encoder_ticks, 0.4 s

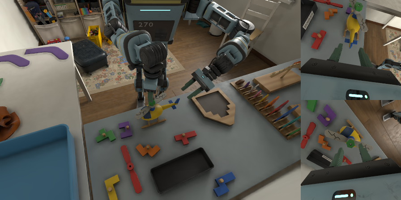R joints 112 -5 -54 36 -125 105 137, 660 -49 192, -1 0 -100, -98 21 1, 47. L joints 102 47 -81 90 -71 45 -43, 605 136 135, 24 -72 -65, -95 -31 0, 50. Torso joints 375. Base. Camera 1082 -90 686, -62 5 -78, 6 100 2
3321,1989,1438,2457,627,3240,3601,47,3209,2577,1124,3071,1245,2557,1559,50,375,0,0,2048

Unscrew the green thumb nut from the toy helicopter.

3304,1980,1431,2434,621,3210,3584,45,3198,2544,1099,3046,1246,2522,1540,26,375,0,0,2048
